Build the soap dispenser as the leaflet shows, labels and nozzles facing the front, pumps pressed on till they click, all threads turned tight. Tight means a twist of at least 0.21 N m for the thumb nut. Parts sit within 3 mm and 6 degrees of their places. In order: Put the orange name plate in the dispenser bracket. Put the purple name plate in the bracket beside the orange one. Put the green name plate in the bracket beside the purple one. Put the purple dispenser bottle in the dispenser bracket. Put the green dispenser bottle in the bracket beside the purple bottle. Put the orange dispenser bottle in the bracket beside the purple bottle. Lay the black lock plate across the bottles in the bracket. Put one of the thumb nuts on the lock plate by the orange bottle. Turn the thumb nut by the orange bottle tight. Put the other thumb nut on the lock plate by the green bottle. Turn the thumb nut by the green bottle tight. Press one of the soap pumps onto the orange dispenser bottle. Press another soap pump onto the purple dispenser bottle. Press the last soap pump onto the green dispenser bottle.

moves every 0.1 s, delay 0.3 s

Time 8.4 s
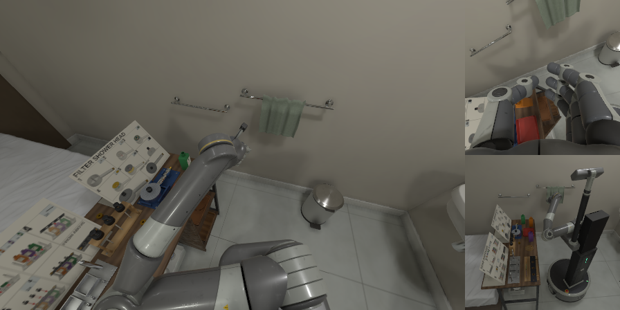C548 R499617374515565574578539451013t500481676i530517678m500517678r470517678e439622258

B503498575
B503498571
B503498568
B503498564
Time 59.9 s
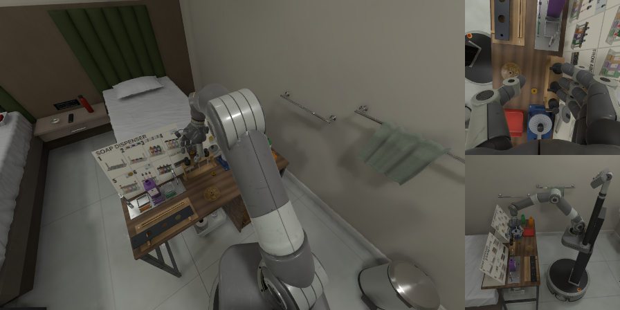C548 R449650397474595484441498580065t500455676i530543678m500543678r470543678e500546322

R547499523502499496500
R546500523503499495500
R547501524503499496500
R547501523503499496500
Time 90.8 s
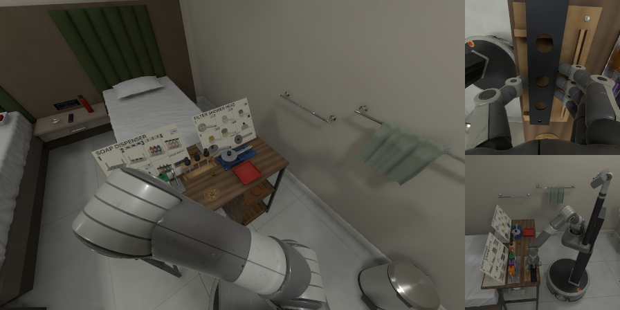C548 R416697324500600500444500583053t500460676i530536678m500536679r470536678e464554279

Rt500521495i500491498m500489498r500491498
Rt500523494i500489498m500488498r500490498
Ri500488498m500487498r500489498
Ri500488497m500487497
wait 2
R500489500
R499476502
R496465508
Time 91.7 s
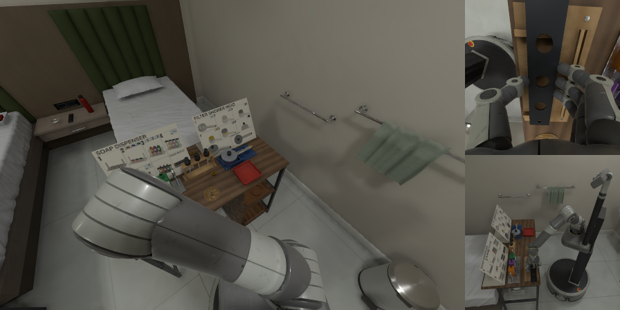C548 R416697324500600500444500583050t500462676i530535678m500535678r470535678e464554279

R492459516
R487459524
R484461530
R481465534500499500500
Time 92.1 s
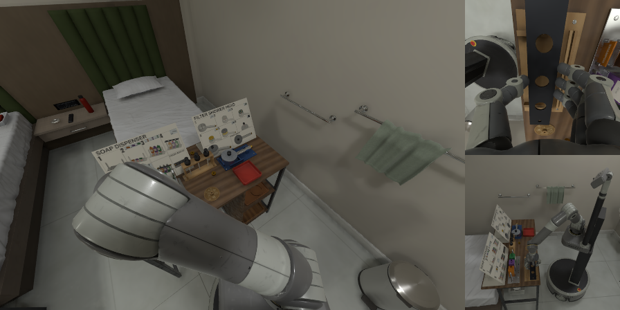C548 R414685326500600500444500583050t500462676i530535678m500535678r470535678e467549278

R479468536e493509513
R479472538
R478475540
R478480541
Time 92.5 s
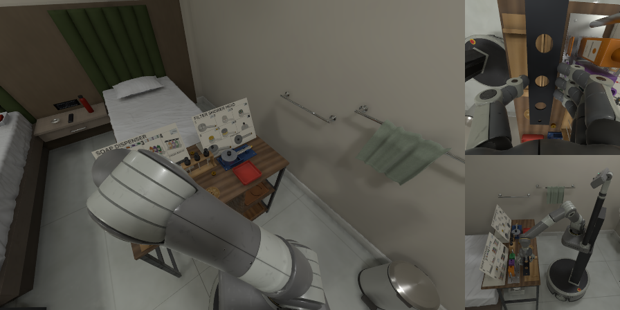C548 R407669340500600500443500582050t500462676i530535678m500535678r470535678e470548282

R478486540
R482496533
R487505524
R492512514
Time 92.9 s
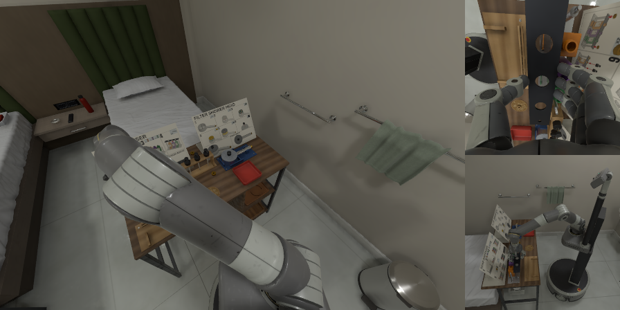C548 R397659357500600500443500582050t500462676i530535678m500535678r470535678e465556291

R496514506
R499509502
R500502500
hold
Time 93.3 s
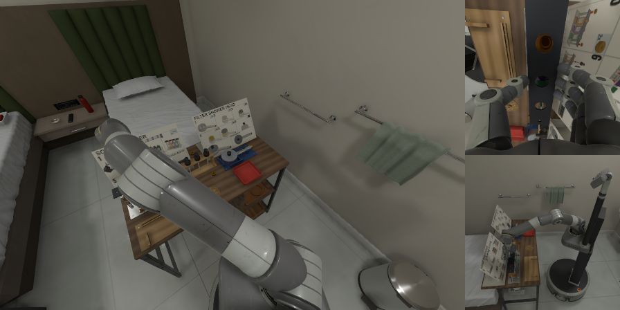C548 R392662367500600500443501582050t500462676i530535678m500535678r470535678e460566300

hold
hold
R501501499501500500500
R501502499502500500500
R500503499
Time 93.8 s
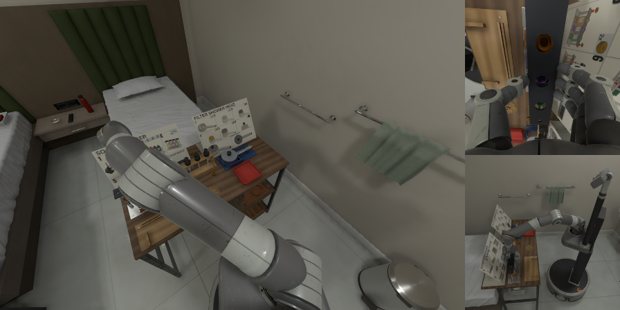C548 R391664367500600500443500582050t500462676i530535678m500535678r470535678e460567301

R500503500
R501504500
R501504500
R501504500
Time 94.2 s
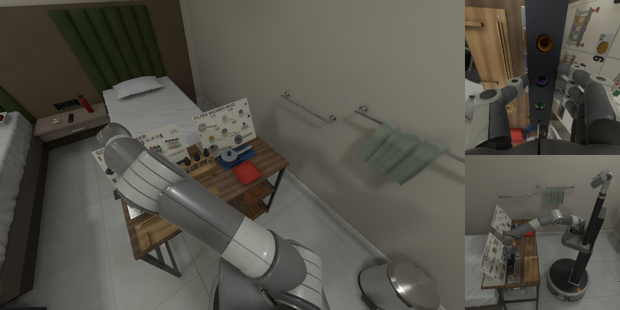C548 R391665367500600502443498582050t500462676i530535678m500535678r470535678e459566300

R500504501
R500504500
R500504500
R501505500
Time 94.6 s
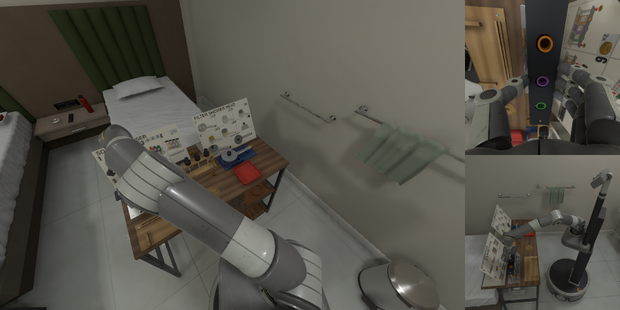C548 R391667367500600502443499582050t500462676i530535678m500535678r470535678e459567300

R501505500
R500505500
R500504500
R500502500
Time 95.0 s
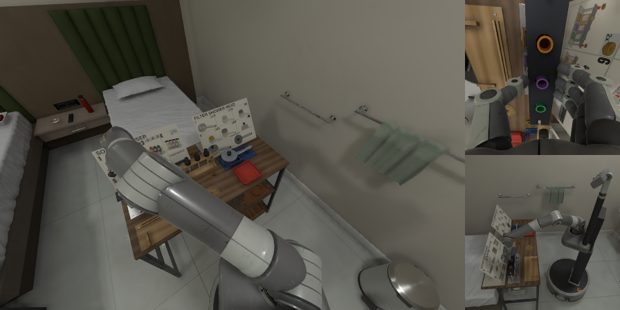C548 R391669367500600502443499582050t500462676i530535678m500535678r470535678e459568300

hold
hold
Rt500512497i500494499m500493499r500494499
Rt500501500i500499500m500499500r500499500
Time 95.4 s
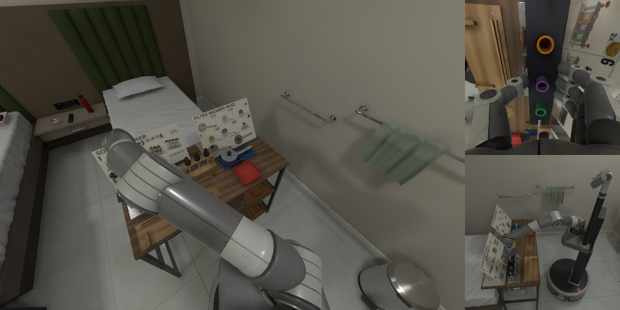C548 R391671367500600502443499582050t500462676i530535678m500535678r470535678e458569300

Rt500499500i500501500m500501500r500501500
Rt500498500i500503500m500503500r500503500
Rt500497500i500504500m500504500r500504500
Rt500494500i500506500m500507500r500507500
Rt500494500r500505500
Rt500497500m500504500
hold
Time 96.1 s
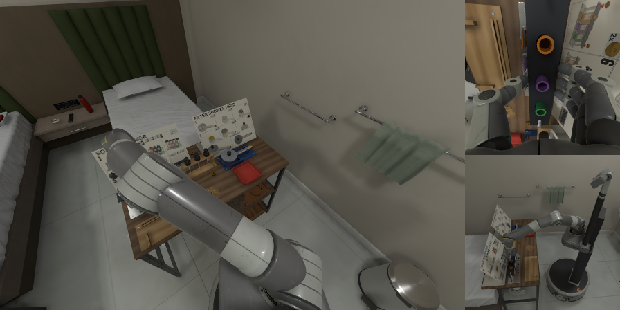C548 R391671367500600502443498582059t500458676i530540678m500540678r470540678e458569300

Ri500501500r500501500
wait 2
R500493500
R500487500
R501485500
R501488499
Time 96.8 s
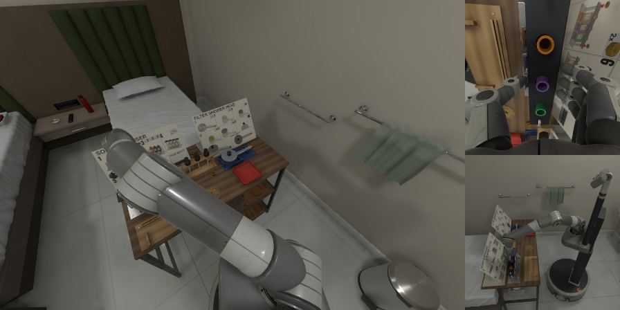C548 R391671367500600502443498582066t500455676i530543678m500543678r470543678e458569300

R500493500
hold
hold
hold
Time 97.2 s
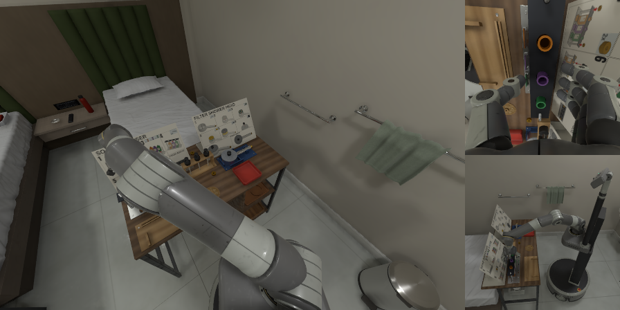C548 R391666367500600502443498582066t500455676i530543678m500543678r470543678e459566300

Rt500499500i500501500r500501500
Rt500493503i500512502m500507502r500512502
Rt500477505i500535501m500522504r500535501
Rt500463503i500566488m500534502r500565488
Rt500461498i500565479m500536498r500565479
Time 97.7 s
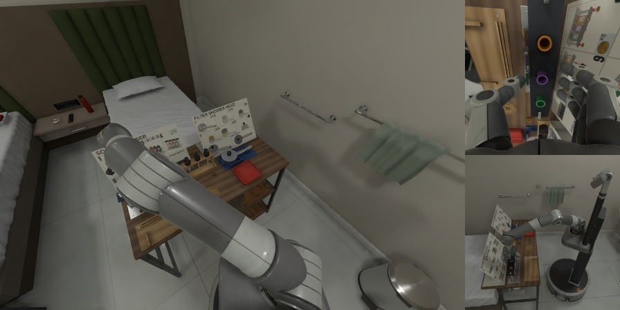C548 R391665367500600502443498582066t500455676i530543678m500543678r470543678e459567300

Rt500473496i500544480m500527496r500544480
Rt500485496i500521486r500522486
hold
Ri500504497
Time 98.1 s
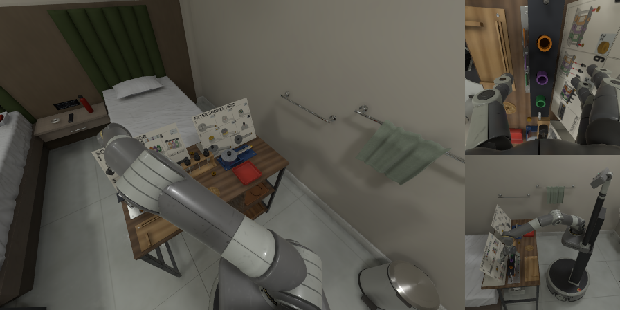C548 R391665367500600502443498582130t500422680i530603672m500576682r470602672e459567300

R502499501r500501499
R507494507499504502500
R514489514498508504500e508491505
R523485523497513505500i500501499
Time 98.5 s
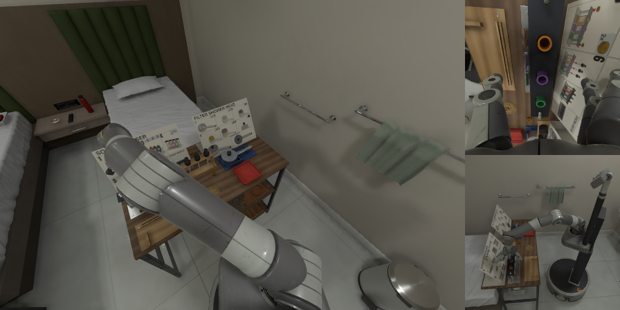C548 R391665367500600502443498582152t500408676i530624658m500590678r470624657e459567300

R530485529496519507500
R537486536496524510500
R541487538496528512500i500502498
R541489537498530513500
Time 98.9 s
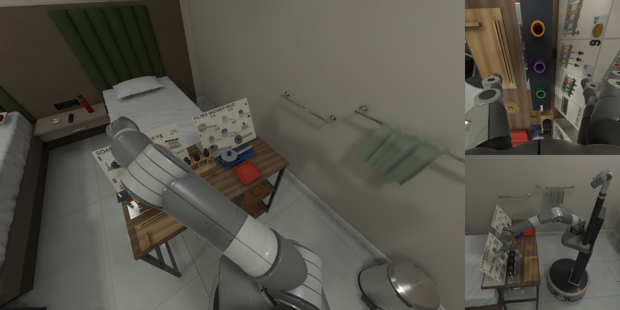C548 R397661372495600499453498588152t500407676i530623658m500590678r470624657e463563302

R539492534499530513500
R537494533501530513500e520483501
R537494534503530513500e517485498
R535495533504530513500
